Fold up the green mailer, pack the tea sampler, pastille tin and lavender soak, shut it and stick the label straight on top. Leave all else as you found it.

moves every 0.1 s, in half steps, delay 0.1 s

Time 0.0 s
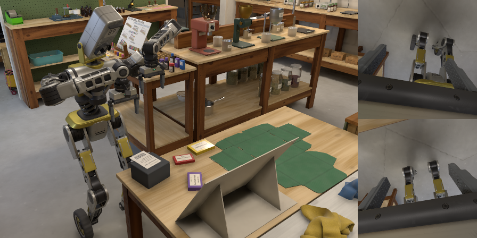C527 R437666585500600500420500440110e372627559 L464659644500600500420500440110e489595711

hold
R500494500 L500494500
R500482500e500482500 L500482500e500482500
R500472500e500470500 L500472500e500470500
R500476500e500472500 L500476500e502470499
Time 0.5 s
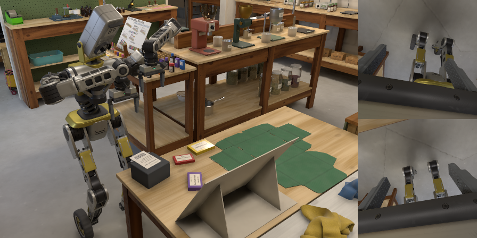C527 R437663585500600500420500440110e372625559 L464656644500600500420500440110e489594711

R500490500 L500488500
R500498500
L500500500
hold
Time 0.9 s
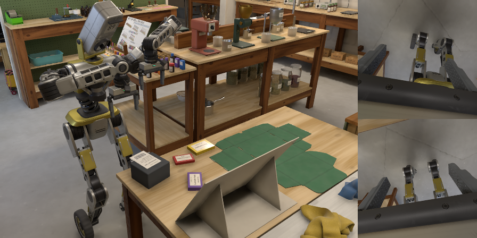C527 R437661585500600500420500440110e372621559 L464654644500600500420500440110e489590711

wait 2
L500500500498498501500
L497498497497494503500
L493496494495488508500
L490494491490480514500e498504518
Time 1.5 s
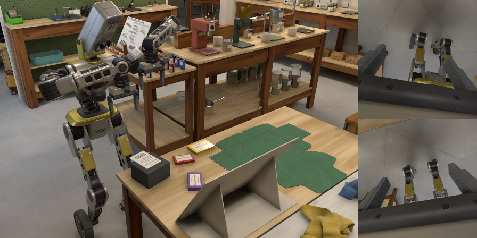C527 R437661585500600500420500440110e372621559 L464653644499600499421499438110e489591712

L487490488487474518500e495504526
L483486483485468523500e496508529
L481480477481460529500e497514533
L481472471478454534500e498518539
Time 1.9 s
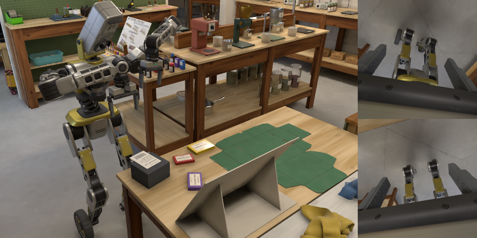C527 R437661585500600500420500440110e372621559 L461651641487598489436483425110e489592716

L481462467477450541500e498522541
L483452461474444550500e498528546
L486440458475440559500e499534548
L495426457473440566500e500540545
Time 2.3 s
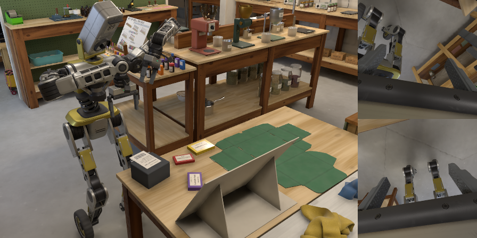C527 R437661585500600500420500440110e372621559 L457643634467587463478455414110e488596725

L505412456474440574500e502546544
L514400458474440585500e504550539
L526392462476442595500e505556537
L543386471477446603500e507560529
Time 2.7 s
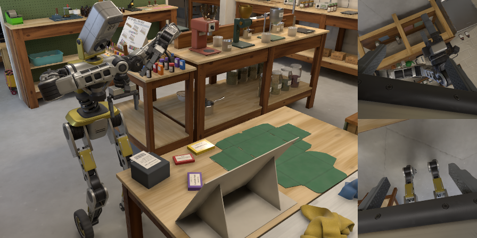C527 R437661585500600500420500440110e372621559 L458625624452552429545446429110e488606734

L561384479478452613500e510564522
L576388486480460618500
L589400492481470625500
L599418497483478630500
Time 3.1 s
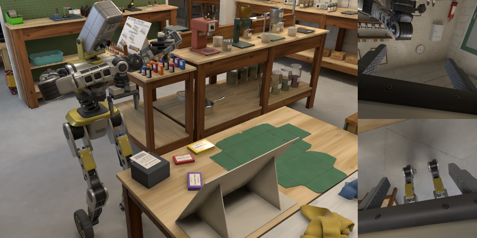C527 R437661585500600500420500440110e372621559 L470600620461500408592499461110e490619740

L604440497486486633500
L602464492489494635500
L598490482490500634500
Re501500502 L587516470494504632500e532550454
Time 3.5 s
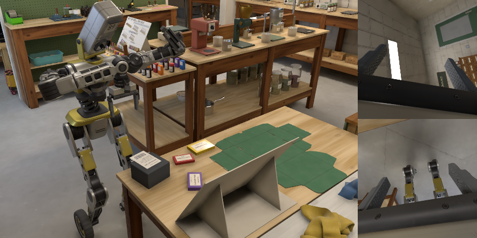C527 R437661585500600500420500440110e372621559 L492586619492465407554577466110e495632737

L567538458498508631500e532536449
L547552448504510629500e532522443
L529570442509508621500e528510445
L516578445515504610500e525504446
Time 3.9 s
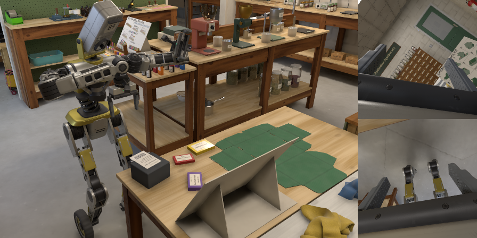C527 R437661585500600500420500440110e372621559 L508593610521471407464587465110e502641726

L504580454521498601500e521492447
L493584464526494593500e517482453
Re498498501 L484584474529490583500e514476456
Re498500501 L477582485532486573500e510472458
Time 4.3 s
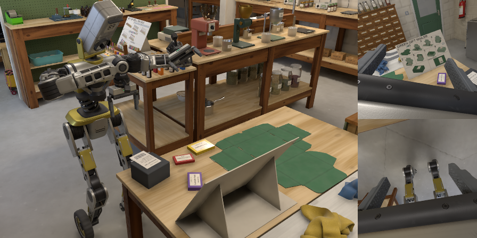C527 R437661585500600500420500440110e372621559 L509610600531507405412540474110e506639715

L473576495535482566500e507466461
L469570507536478557500e505464462
L468564516537476548500e503462469
L471556526537476542500e500462472
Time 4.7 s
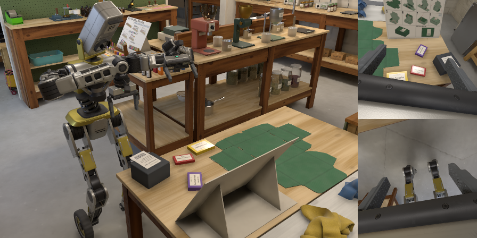C527 R437661585500600500420500440110e372621559 L503627598530546416406500466110e508633706

L476548533536474533500e497460475
L481542539536472527500e496462478
L491534544536470521500e497470482
L502528546532470516500e495472487
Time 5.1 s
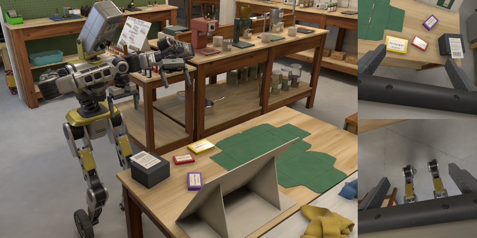C527 R437661585500600500420500440110e372621559 L497639605529573438417487446110e508624701

L508524544528474511500e495476491
L511516541524476506500e495480493
L511512534521480505500e495482493
L509508529516484503500e496486495
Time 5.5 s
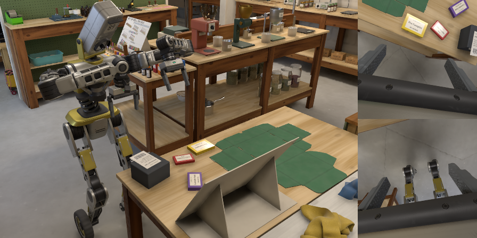C527 R437661585500600500420500440110e372621559 L498644615532587462431494428110e507619699

L506504521511488502500e497490497
L502502512507494502500
L501502504504498500500
hold
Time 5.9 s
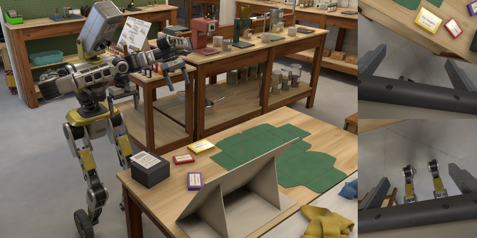C527 R437661585500600500420500440110e372621559 L500645620533591473438499422110e506617699

hold
hold
R501500502
R502500506504502499500
R502500512509506496500
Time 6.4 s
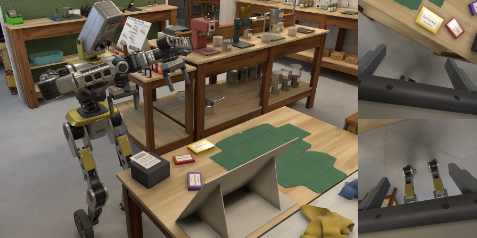C527 R437661585500600500420500440110e372621559 L500645620533591474438500421110e506617698

R504500518513510495500
R507500525519512493500e488498496
R509498535524516491500e483494496
R509492541531522491500e483500494
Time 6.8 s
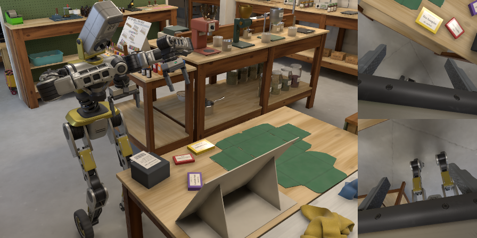C527 R439661590505599512416511448110e370622558 L500645620533591474438500421110e506617698

R511486547538526492500e483504494
R515480552542532493500e478502493
R519470555548536492500e474502493
R520458554555540494500e471502492 L500498500
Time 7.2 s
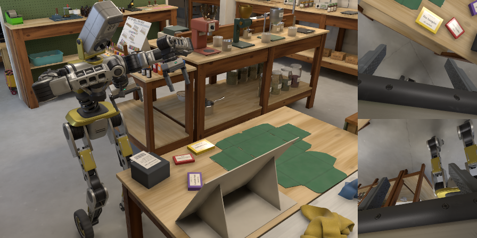C527 R442658601516591538408528473110e366622557 L500645620533591474438500421110e506617698

R522448552561544496500e469502492
R526436546566550501500e469506492
R529422536572554505500e467506493
R532412522578556509500e466504494
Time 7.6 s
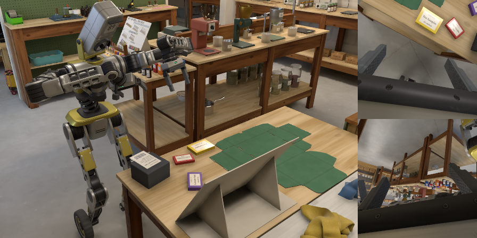C527 R448643612539561568408528528110e358622555 L500645620533591474438500421110e506617698

R536404504584556513500e464504494
R538400481590558518500e457504495
R537402456595560520500e458504497
R536408431600560522500e456506497
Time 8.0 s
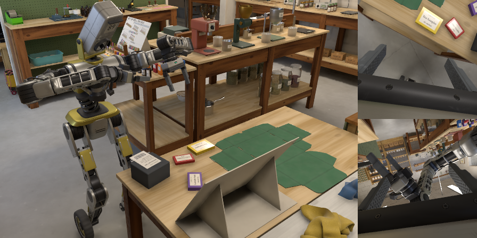C527 R455624610563525574426489567110e352622554 L500645620533591474438500421110e506617698

R531420407605560525500e456512497
R525438386609558528500e457510499
R517460368610558527500
R503486356612558526500
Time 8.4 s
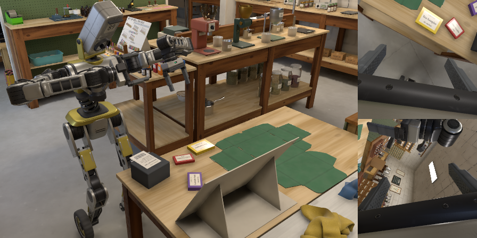C527 R461608589590491543466424555110e342624554 L500645620533591474438500421110e506617698

R489514350612558526500
R475536353612558524500
R463550367608558519500
R453560385603558517500
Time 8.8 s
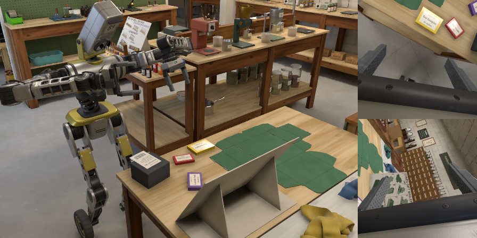C527 R458613557600494492493401484110e333625555 L500645620533591474438500421110e506617698

R443562406596556515500
R437566428590554513500
R430570445584554513500e479492508
R423574460578554514500e478490508
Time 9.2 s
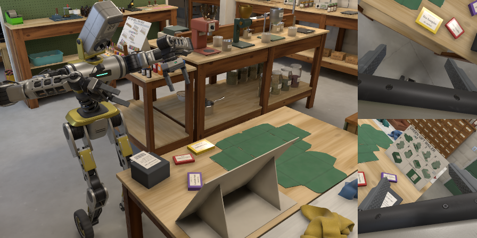C527 R445627538588524458483435426110e326626556 L500645620533591474438500421110e506617698

R419572479571552514500e479494508
R418568492565550514500e481496507
R420562504559546516500
R423556512553544516500
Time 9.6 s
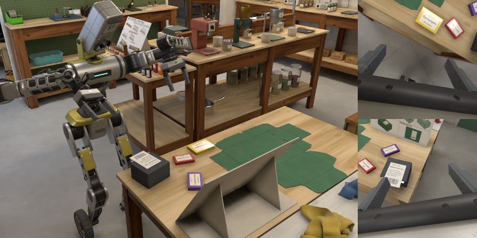C527 R427642534565557450455475414110e321625558 L500645620533591474438500421110e506617698

R426550519545540517500
R431542522539536518500
R438534523533532515500
R445526523526528514500
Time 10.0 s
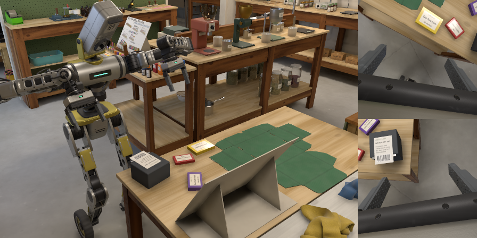C527 R411653538542580457433496426110e318625559 L500645620533591474438500421110e506617698

R453520522522524513500
R463514520518518513500
R471510515514514510500
R480506510508508505500
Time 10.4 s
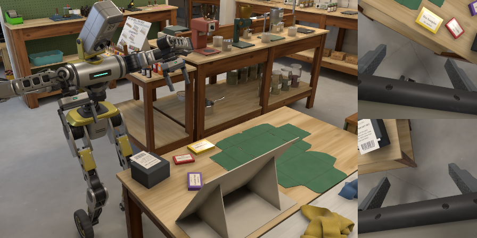C527 R401657543528589464422500437110e316625560 L500645620533591474438500421110e506617698

R491504504503504503500
hold
R500500500
hold
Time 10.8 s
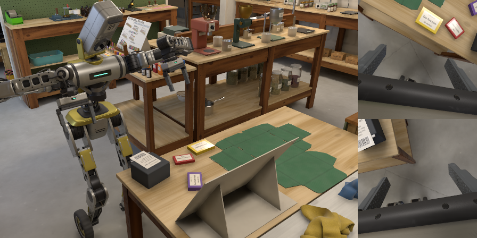C527 R399657544525591466420500440110e315625560 L500645620533591474438500421110e506617698

hold
B500500501
B500500506
B500500513
B500500522
R503500501 L501500502 B500500531
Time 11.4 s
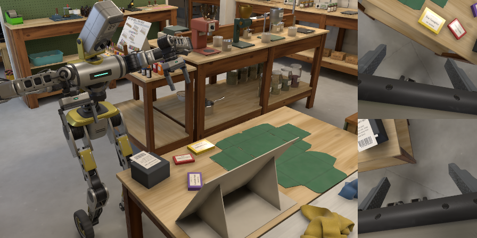C527 R403657544526591467422500438110e318625559 L501645623534591475440500420110e506617701

B500500540
L501500502 B500500547
L501500502 B500500553
B500500559
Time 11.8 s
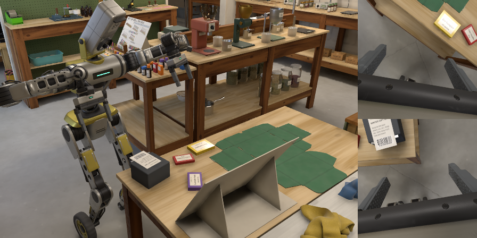C527 R419657548530591470430500428110e331625552 L506645639537591479451500413110e501617715

B500500565
R503500501 B500500571
L501500502 B500500575
B500500577
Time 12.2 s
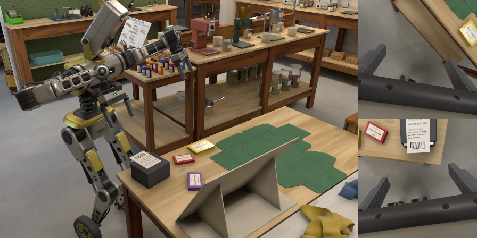C527 R447657560536591478449500414110e363625543 L510645668541591488473500404110e486617743

B500500579
B500500581
B500500582
B500500581
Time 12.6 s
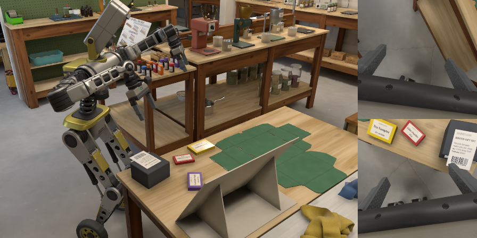C527 R469657576540591486468500405110e387625541 L508645696542591497494500400110e471617761

B500500579
B500500577
B500500574
B500500570
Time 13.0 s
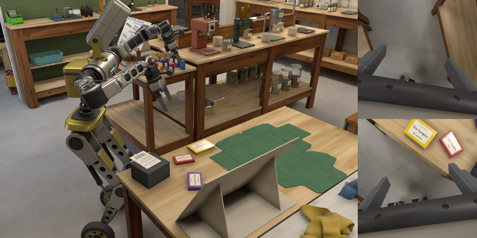C527 R489657599542591496492500400110e418625546 L498645725541591507518500402110e446617780

B500500565
B500500559
R499500498 B500500553
L501500497 B500500546
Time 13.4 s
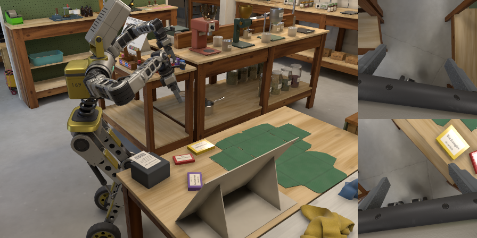C527 R500657621542591505511500401110e442625555 L486645746539591515536500407110e423617790

B500500538
B500500529
R499500498 B500500521
B500500513
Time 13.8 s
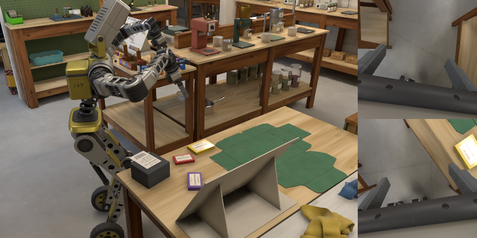C527 R505657633541591509522500402110e455625563 L477645756537591519546500411110e409617794

R499500498 L501500497
B504500501
B512500500
B520500500
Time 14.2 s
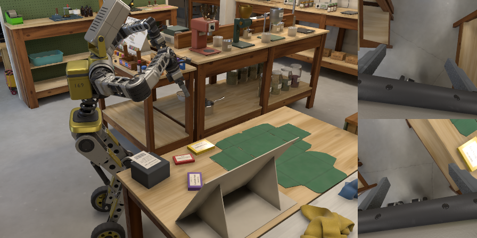C527 R506657635542590510523500403110e458625565 L477645757537591520547500412110e407617795

B527500500
B534500500
B541500500
B548500500
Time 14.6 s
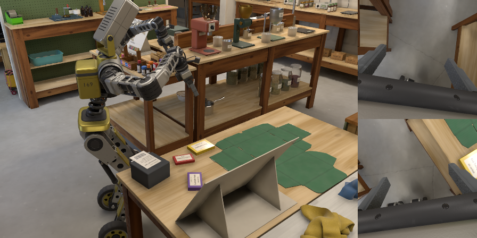C527 R519657638542590510523500403110e469625567 L489645760537591520547500412110e418617797

B553500501
B558500501
B562500500
B565500500
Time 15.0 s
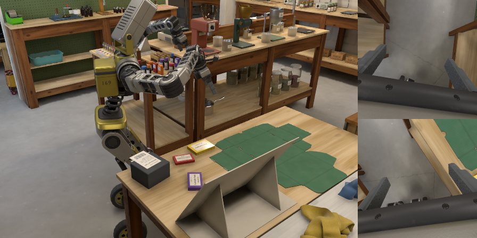C527 R542657644541590510524500403110e491625573 L512645766537591520548500412110e440617802

B567500500
B569500500
B571500500
B571500500
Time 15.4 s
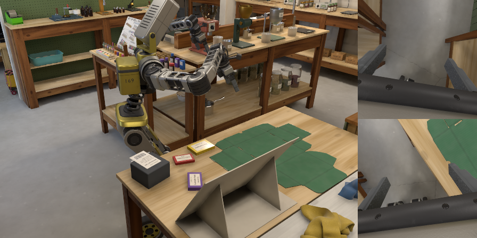C527 R571657651541590510523500403110e519625579 L542645773537591520548500412110e468617809

B570500500
B569500500
B566500500
B563500500
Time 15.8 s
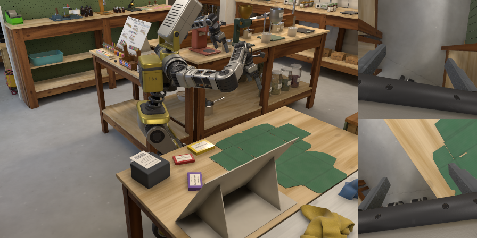C527 R601657658541591510523500403110e550625587 L572645780537591520548500412110e498617817

B559500500
B554500500
B548500500
B542500501
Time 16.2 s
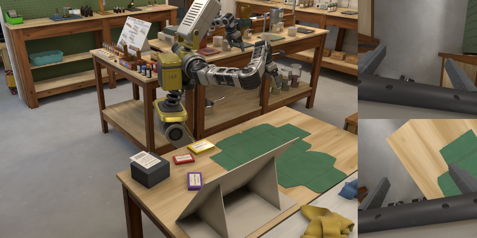C527 R626657664541591510523500403110e575625593 L596645786537591520548500412110e524617823

B536500501
B529500500
B521500499
B514500500
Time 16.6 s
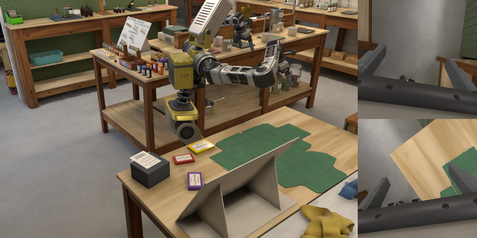C527 R640657668541591510524500403110e591625597 L610645790537591520548500412110e539617827

hold
B501500497
B500500490
B500500481
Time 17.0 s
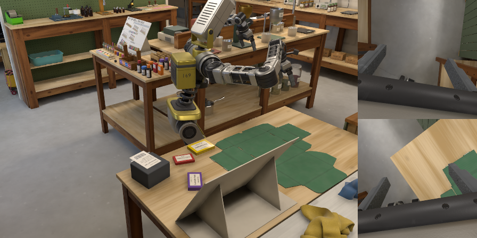C527 R642657668541591510523500403110e594625597 L613645790537591520547500412110e543617827

B500500473
R499500498 B500500465
B501500457
R499500498 L502500499 B501500450
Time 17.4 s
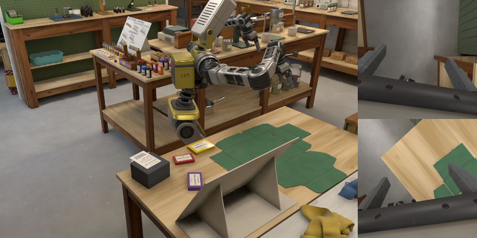C527 R638657656542590506514500401110e585625592 L620645781539591516539500408110e553617825

B500500444
R499500498 B500500438
L499500498 B500500433
B500500428
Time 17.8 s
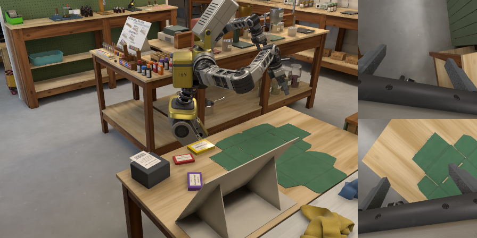C527 R628657636543590498496500400110e566625582 L633645762541591509522500402110e573617818

B500500425
B500500422
L500498500 B500500420
B500500418
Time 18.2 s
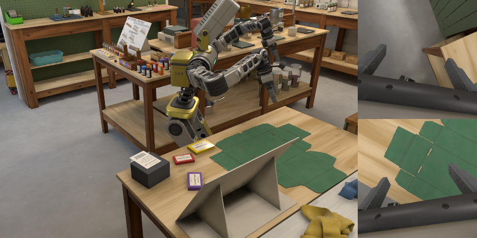C527 R610657613541590489473500404110e537625575 L644645734542591500499500400110e598617803

B500500418
B500500419
B500500420
B500500422
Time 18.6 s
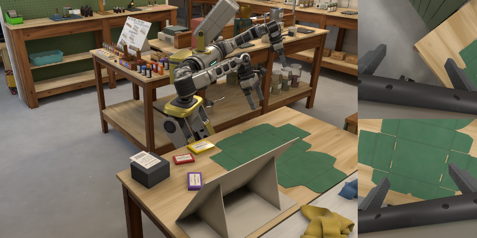C527 R585657593537590479450500413110e505625575 L647645702541591489474500403110e620616780

B500500426
B500500430
B500500435
B500500440
